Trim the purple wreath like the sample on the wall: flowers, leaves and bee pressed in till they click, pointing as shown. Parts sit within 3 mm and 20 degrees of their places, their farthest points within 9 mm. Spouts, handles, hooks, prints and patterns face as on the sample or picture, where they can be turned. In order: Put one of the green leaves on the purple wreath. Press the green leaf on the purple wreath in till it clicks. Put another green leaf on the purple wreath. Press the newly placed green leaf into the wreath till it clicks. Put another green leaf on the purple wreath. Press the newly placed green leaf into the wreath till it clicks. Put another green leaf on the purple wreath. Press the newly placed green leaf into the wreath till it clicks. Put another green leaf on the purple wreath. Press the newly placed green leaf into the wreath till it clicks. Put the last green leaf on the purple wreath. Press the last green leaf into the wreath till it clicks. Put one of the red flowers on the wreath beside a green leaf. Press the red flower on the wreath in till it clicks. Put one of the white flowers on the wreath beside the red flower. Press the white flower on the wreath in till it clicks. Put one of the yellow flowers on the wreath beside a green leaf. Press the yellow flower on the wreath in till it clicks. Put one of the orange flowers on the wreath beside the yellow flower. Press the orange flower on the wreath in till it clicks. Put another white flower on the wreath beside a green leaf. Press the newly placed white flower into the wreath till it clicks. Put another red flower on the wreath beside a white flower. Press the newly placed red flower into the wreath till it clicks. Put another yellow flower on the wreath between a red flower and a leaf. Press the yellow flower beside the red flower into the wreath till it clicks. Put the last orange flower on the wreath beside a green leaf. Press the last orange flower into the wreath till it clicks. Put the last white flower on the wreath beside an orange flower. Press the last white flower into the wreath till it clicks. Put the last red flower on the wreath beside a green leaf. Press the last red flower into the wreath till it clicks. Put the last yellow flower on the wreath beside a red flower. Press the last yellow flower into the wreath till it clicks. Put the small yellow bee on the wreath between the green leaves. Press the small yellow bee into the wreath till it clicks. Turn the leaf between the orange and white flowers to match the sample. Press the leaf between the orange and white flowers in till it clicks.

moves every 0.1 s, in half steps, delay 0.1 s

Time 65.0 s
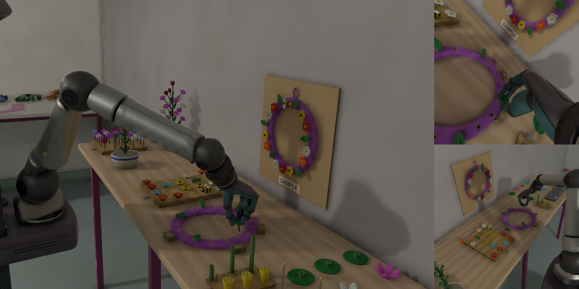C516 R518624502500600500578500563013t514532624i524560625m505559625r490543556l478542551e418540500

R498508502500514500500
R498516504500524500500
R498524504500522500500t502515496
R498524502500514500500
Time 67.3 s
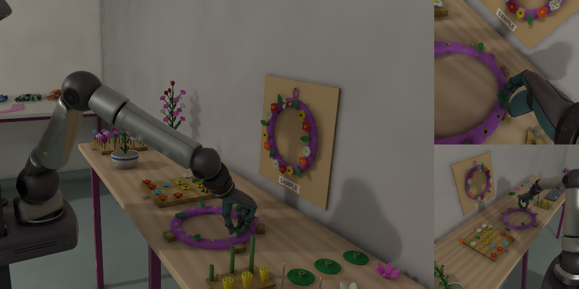C516 R518631503500600500585500553013t516532624i524561625m506559625r490543556l478542551e418540501

Rt500497500i500503500m500503500
Rt500495500i500505500m500505500
R496496502t500493500i500507500m500509500r500498504l501498502
R496490500t500496500l501497503
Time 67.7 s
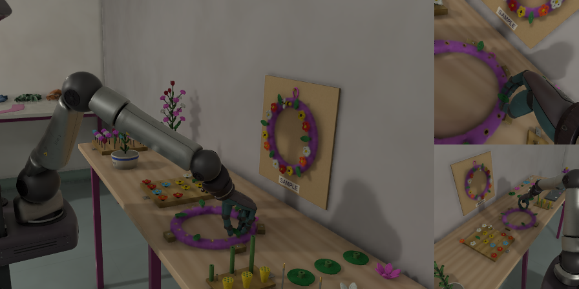C516 R518632503500600500585500553021t515528624i524565625m506563625r490543556l478542551e419541500

R498480500i500503500m501504500r500498507l500499504
R500472500t500501500r500500504l500499503
R516474502r500500503
R530482505r500500502l500500502
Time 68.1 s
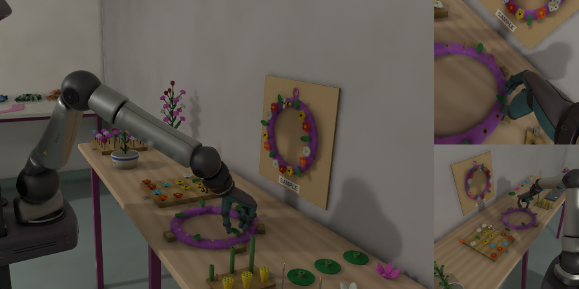C516 R518629503500600500585500553029t515525624i524569625m506569626r490541562l478539555e418540501

R534494507l501500502
R528502507r500500502
R516512504r500500502l501500502
R506520502l500500502
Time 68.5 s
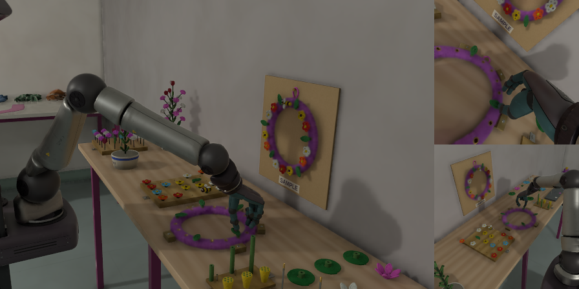C516 R523628504500600500585500553028t515525624i524569625m507569626r490541564l479539557e421542501

R502526500r500499501
R500532500l500500501
R498530500
R498530500500500500500t499501500
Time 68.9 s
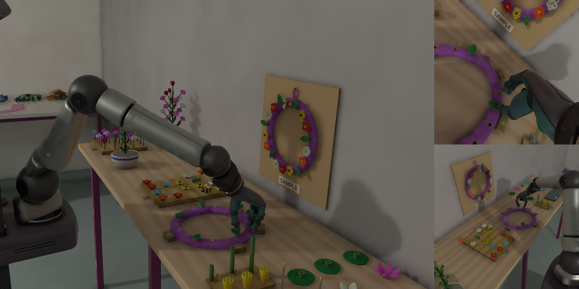C516 R523630504500600500585500553029t516524624i524569625m507569626r490540566l479539559e423543501

hold
hold
R498512502t498501501
R498494502
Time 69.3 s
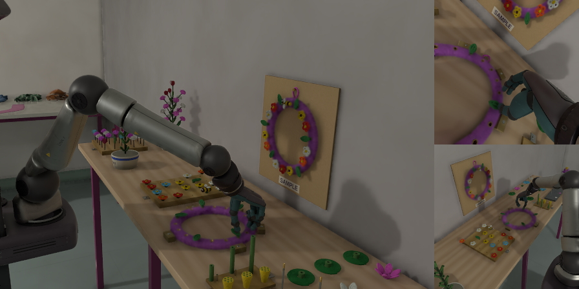C516 R523630504499600499585501553029t516525624i524569625m507569626r490540566l479539559e423543502

R500478500t498501501
R498464502
R494456514502494498500
R485458532500486498500t501500500
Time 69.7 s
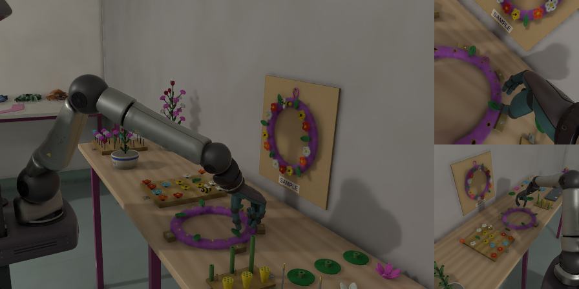C516 R523627504499600500585501553028t514526625i524569625m507569626r490540566l479539559e422542502

R477466556500476498500
R471474575500468500500
R464480597500460500500
R458486611500454500500
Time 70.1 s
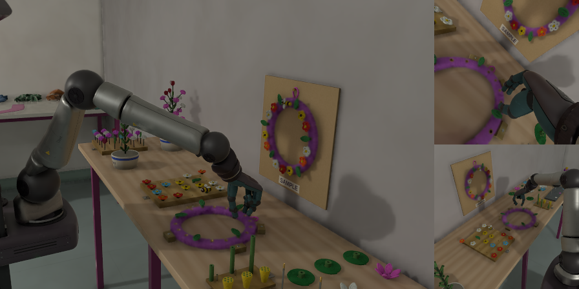C516 R520622513500600500577500563028t515526625i524569625m507569626r490540566l479539559e419540504

R454492621500448500500
R452496623500446500500
R452498623500446500500
R452500625502446500500
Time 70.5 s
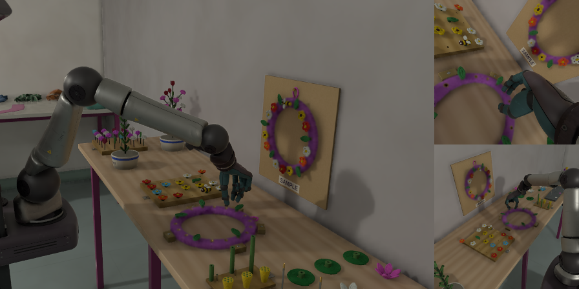C516 R514621531500600499557500582028t515526625i524569625m507569626r490540566l479539559e418538506

R452498623502446500500
R452498625502446500500
R452498623500448500500
R454498625500448500500
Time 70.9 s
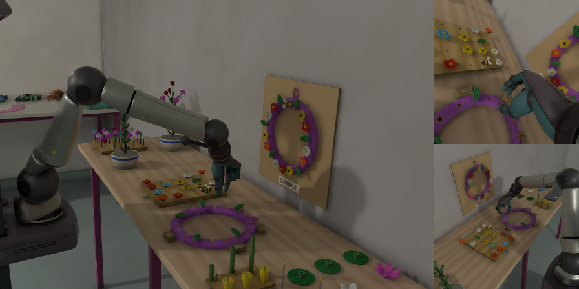C516 R506621551500600500531500595028t515526625i524569625m507569626r490540566l479539559e419538509

R454498623500448500500
R454500623500446500500
R454500623500446500500
R452500623500446500500
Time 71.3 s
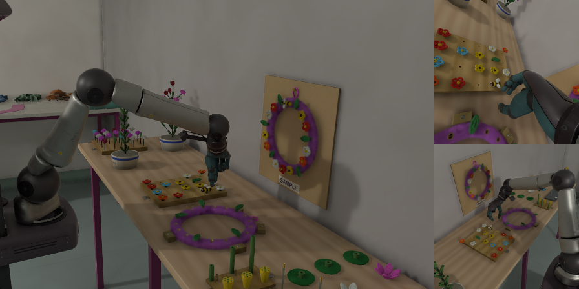C516 R500621568500600500507500600028t515526625i524569625m507569626r490540566l479539559e423540513

R452502625500448502500
R454504623502448500500
R456508615502452500500
R460510603502456500500
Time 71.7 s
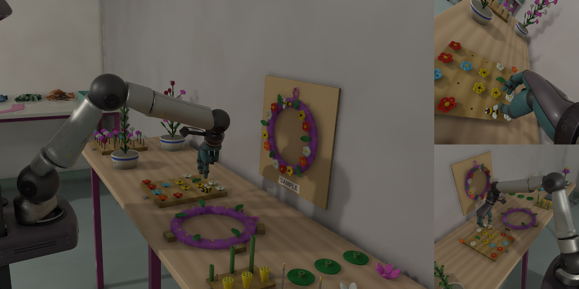C516 R492621590500600500474500597028t515526625i524569625m507569626r490540566l479539559e430543520

R466512583500464500500
R475512564500472500500
R483510540500482500500
hold
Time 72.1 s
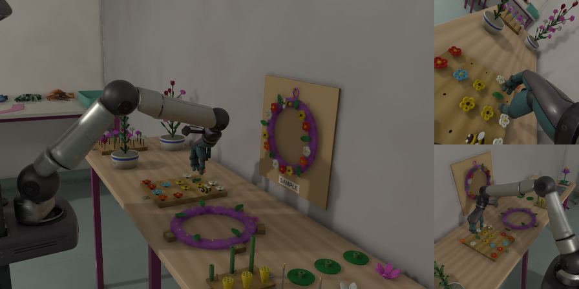C516 R487623603500600500456500590028t515526625i524569625m507569626r490540566l479539559e435548527

hold
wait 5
R500500496
hold
hold
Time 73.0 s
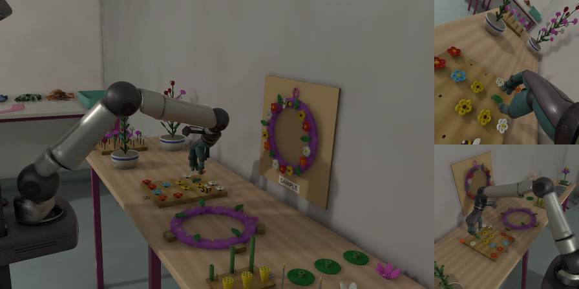C516 R487624605500600500453500589028t515526625i524569625m507569626r490540566l479539559e436549529

hold
hold
R494516502
R490536506
R490550506500502500500
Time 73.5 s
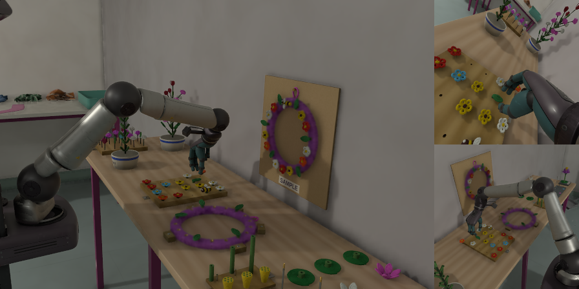C516 R487624605500600500454500589028t515526625i524569625m507569626r490540566l479539559e436549529

R492552504t500506500i500495500m500494500
R494540502
R498524500t500506500i499495500m500494500
Rt500506500i499495500m500494500
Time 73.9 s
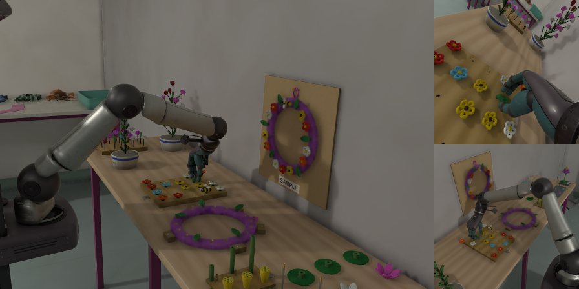C516 R485632605500600500454500589020t515530625i524565625m507564626r490540566l479539559e438551529

Rt500501500i500495500m500499500
R498502498i500495500
Rt500506498i500498499m500496498
Rt501513496i499497498m499493497r500501498l500500499
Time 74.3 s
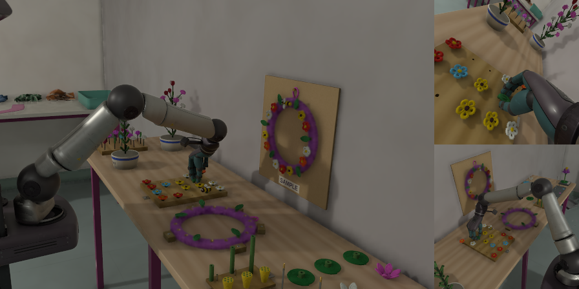C516 R486633606500600500454500589016t515531625i524561626m507562626r490540566l479539559e439551529

Rt502519494i499494497m499491496r500500497l501500497
Rt502516495i499494498m499492497
R498498500r500500497
R498490500t501515495m500492497r500500497l500500497
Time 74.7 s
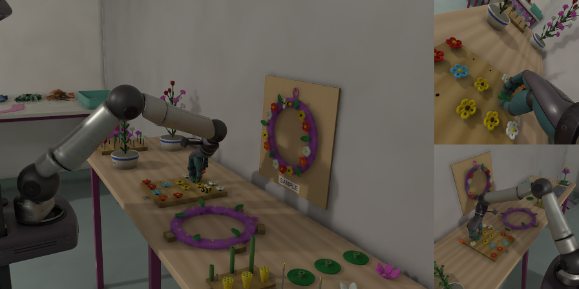C516 R486634605500600500454500589013t515533624i524561625m506562625r490540563l479539557e439551529

R498480500t501516495i499493498m500491497
R498466500r500500497
R500454496i498492498r500500497l500501498
R508446484500502500500t501517494l500501498
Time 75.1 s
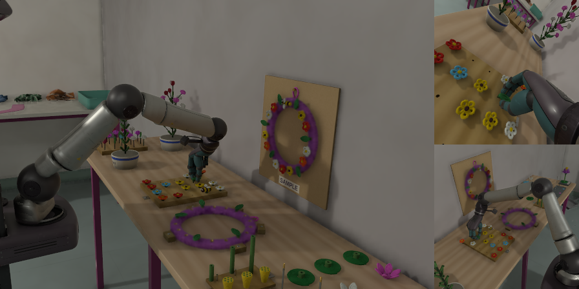C516 R485631606500600500454500589013t515534624i524561625m506562626r491540560l479539554e438551529

R517444468500504500500
R531448447500506500500r499501498l500501498
R541456425500508500500
R554466405500512500500
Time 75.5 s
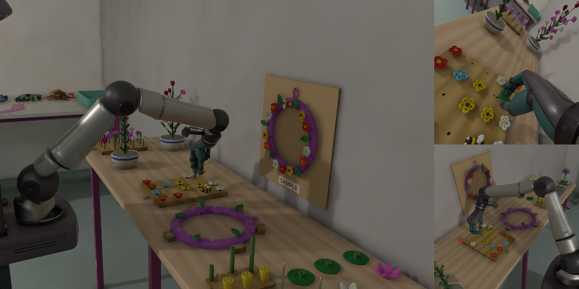C516 R488623602500600500456500590013t515534624i523561626m506562626r490540558l479540552e436548527

R562476389500514500500i499492497m500490496r500502499l500501499
R566486381500514500500
R568494377500514500500
R570498377500514500500
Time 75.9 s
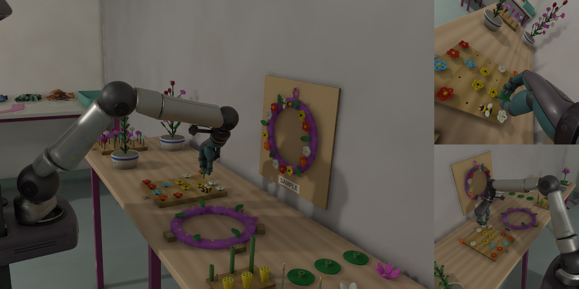C516 R497619586500600500462500592013t515534624i524561625m507562626r490542556l478542551e435548521

R570500377500514500500
R570498377500514500500
R570500377500514500500
R568500377498514500500
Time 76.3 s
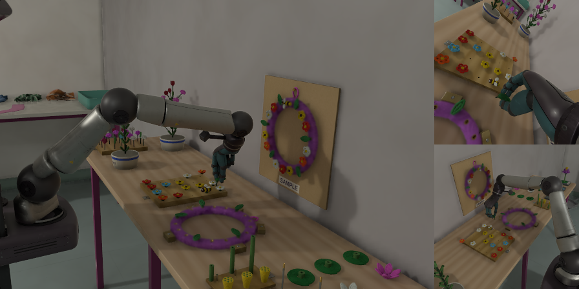C516 R508619567500600500469500595013t515534624i524561625m507562626r490543556l478542550e438552514

R568502377498514500500
R568506377498514500500
R568510379500514500500
R564514387500514500500
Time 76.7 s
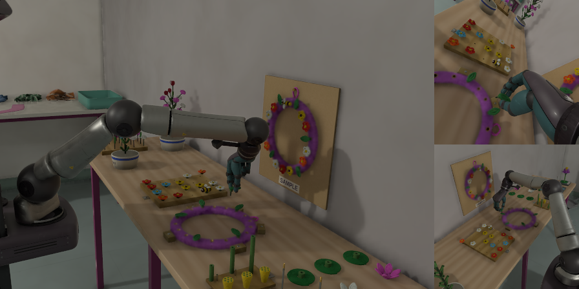C516 R519619548500600500476500597013t515534624i524561625m507562626r490543556l478542550e443559509

R556518399500512500500
R546522419498510500500
R533522437498508500500
R521518460
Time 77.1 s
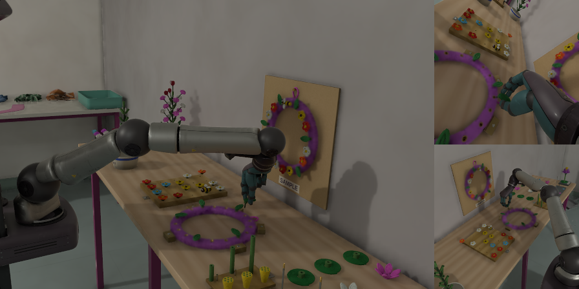C516 R529622531499600501483499599013t515534624i524561625m507562626r490543556l478542550e450571506

hold
hold
R498498500500500498500
hold
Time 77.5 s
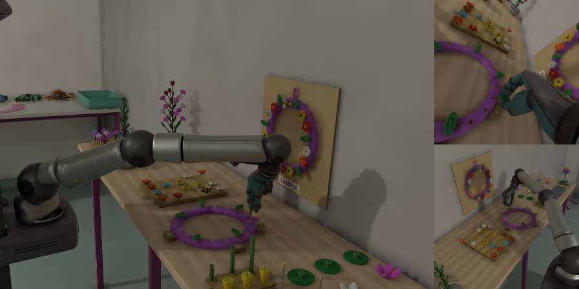C516 R532624526499600500485500599013t515534624i524561625m507562626r490543556l478542550e453577506

hold
hold
R498506504500492500500
R498516506500484500500
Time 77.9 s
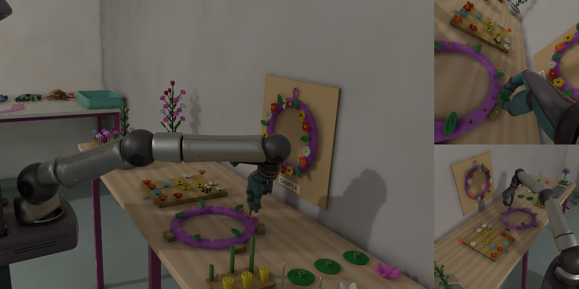C516 R532624526500600500485500599013t515534624i524561625m507562626r490543556l478542550e452577506

R498524506500484500500
R498526504
R498522502
R498520502500498500500t502516495
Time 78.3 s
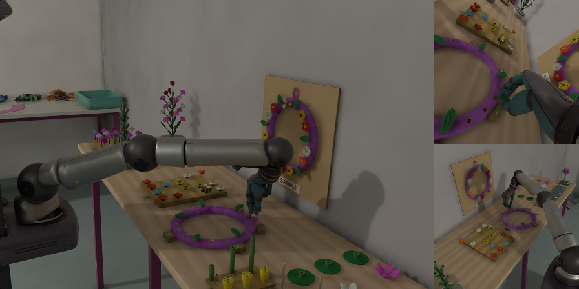C516 R532627527500600500478500598013t515534624i524561625m507562626r490543556l478542550e454581507

R498516500
hold
hold
hold
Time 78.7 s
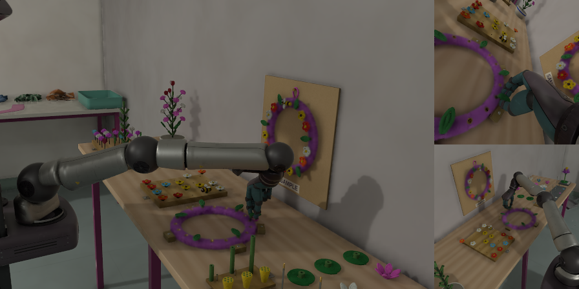C516 R532630527500600500477500597013t516533625i524561625m507561626r490543556l478542550e455581507

hold
hold
hold
R496496504
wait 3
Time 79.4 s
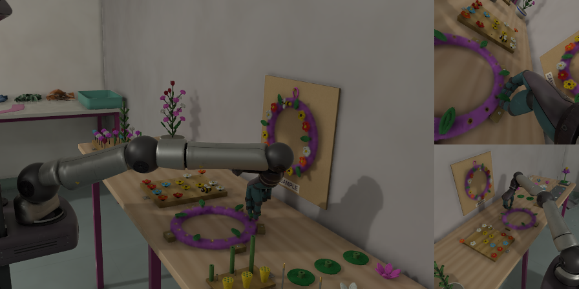C516 R532630527500600500477500597013t516533625i524561625m507561626r490543556l478542550e455581507

hold
R498504500
R498508500t501513496i499494498m499493497
R496510500t500504499i500498499m500497499
R496508500t500499500i500501500m500501500
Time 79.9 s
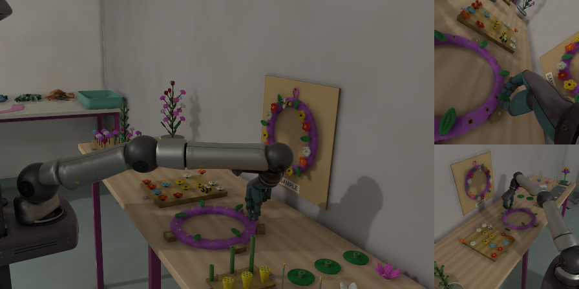C516 R532631527500600500477500597013t516533625i524561625m507561626r490543556l478542550e454581507

Rt500497500i500503500m500503500
Rt500496500i500505500m500505500
R498496500t500493499i500508500m500508499r500500503l500499503
R498490500i500505500m500505499r500499504
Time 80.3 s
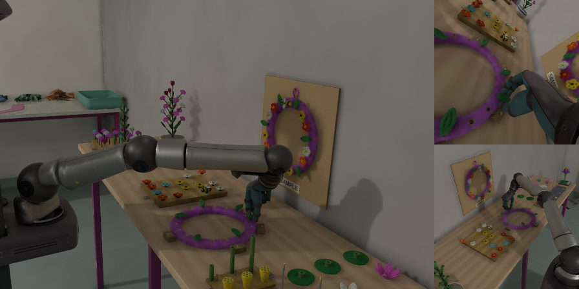C516 R532632527500600500477500597019t515530625i524563625m506564626r490543556l478542550e454581506

R498480502t500497500m500502500r500498507l501498506
R496474504r500499504l500499503
R488476516r500500504
R477482526r500500502l500500502
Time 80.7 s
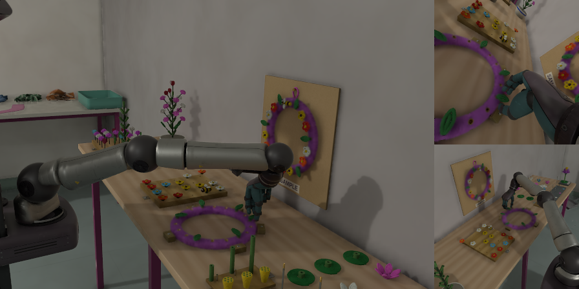C516 R532630527500600500477500597029t515525624i524569625m507569626r490541562l478540556e454581507

R473492529r500500502
R476500524r500500502
R484512516r500500502l501500502
R492522508
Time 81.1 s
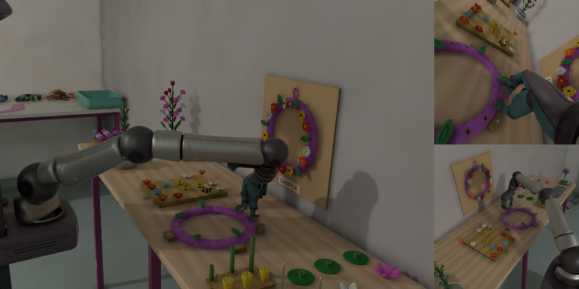C516 R529628531500600500477500597029t515525625i524569625m507569626r490541564l478540557e451574506

R496528504r500499501
R498530500
R498530500
hold
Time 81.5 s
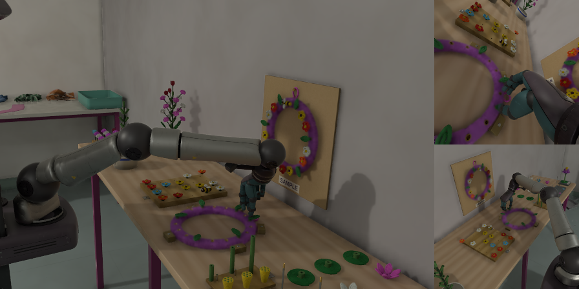C516 R528630532501600500478500597029t515525624i524569625m507569626r490540566l479540559e450572505

hold
hold
R498510502t500500501
R498492502
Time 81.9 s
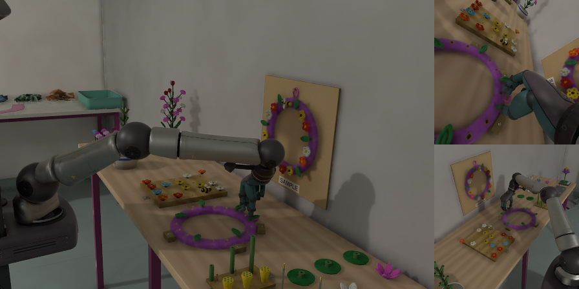C516 R528630532501600499478502597028t515526624i524569625m507569626r490540566l479540559e450572506

R498476502
R496464502t500494500i500505500m500505499
R486456508502502500500m500505500
R470458517502504500500
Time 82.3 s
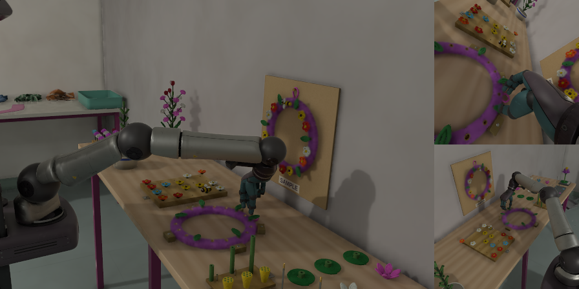C516 R528627532500600500477500597033t515523625i524571625m507571625r490540566l479540559e450572506

R449466531500508500500
R429472543500510500500
R409480554500514500500
R395486562500516500500
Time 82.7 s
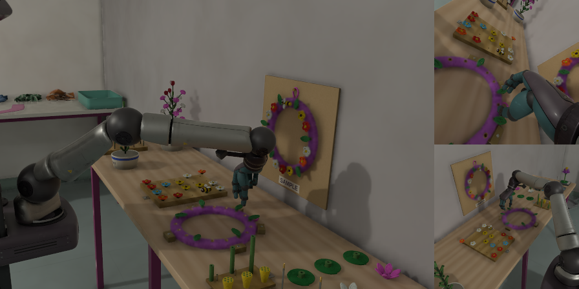C516 R521622537500600500481500598039t515520624i524573625m507573626r490540566l479540559e444562505

R387494566500516500500
R385498568500516500500
R383500570500516500500
R385500570500518500500
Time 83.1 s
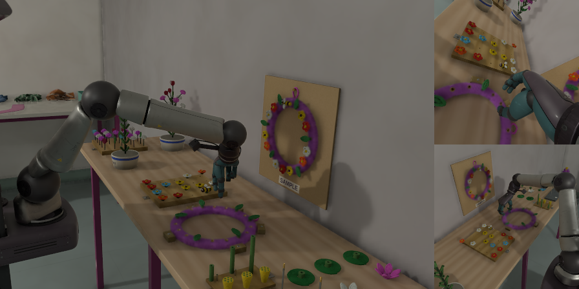C516 R504621547500600500490500600039t515520624i524573625m507573626r490540566l479540559e429546505

R383502570500518500500
R385506568502518500500
R393508564502516500500
R403512556500514500500
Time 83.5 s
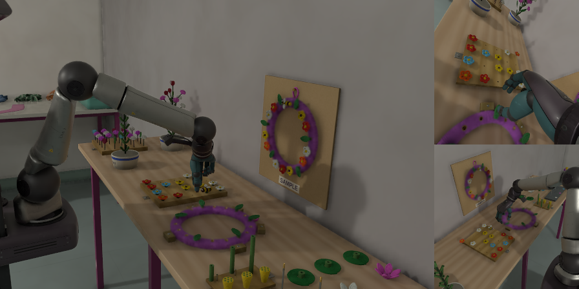C516 R486621558500600500500500600039t515520624i524573625m507573626r490540566l479540559e414535509

R421512546500512500500
R439512535
R462508521500506502500
R480506512
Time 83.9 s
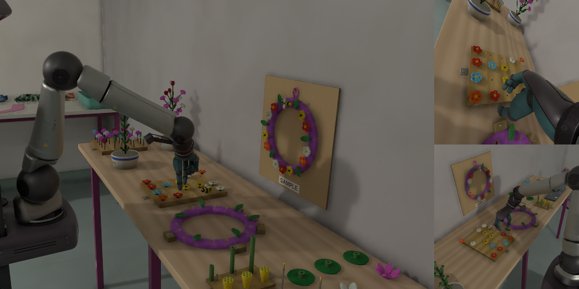C516 R475623565500600500506500600039t515520624i524573625m507573626r490540566l479540559e403530513

R492502504
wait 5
R500500498
hold
hold
R498518504
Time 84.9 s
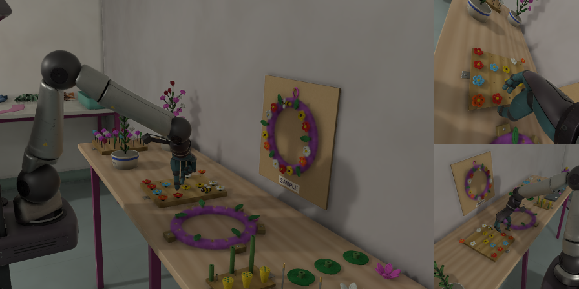C516 R472624566499600500507500600039t515520624i524573625m507573626r490540566l479540559e402529514

R498536508
R496552510
R498554506t500506500i500496500m500494500
R498540502
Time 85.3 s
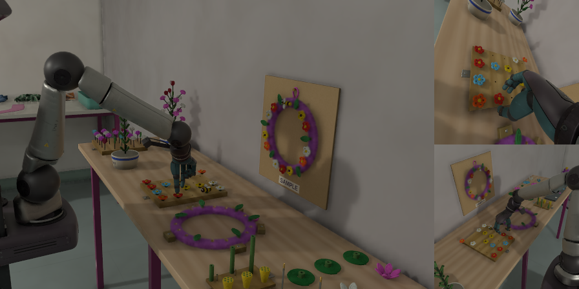C516 R472628567499600500507501600039t515520624i524573625m507573626r490540566l479540559e404530513

R498524500i500496500m500494500
R498510500502498498500t500504500i500496500m500494500
Rt500504500i500496500m500494500
Rt500499500i500496500m500499499
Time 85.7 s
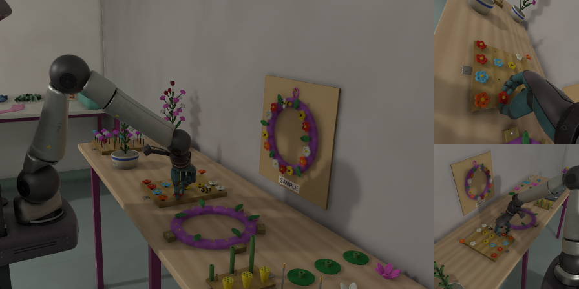C516 R472633568499600500507501600028t515525624i524569625m507567626r490540566l479540559e407531512

R498502500500500500500t501504499i499499500m500498499
Rt501511497i499497499m500495498r500500497l500500498
R498500500t502516496i499496499m499493498
R498490500t501513497m499495498r500500497l501500497
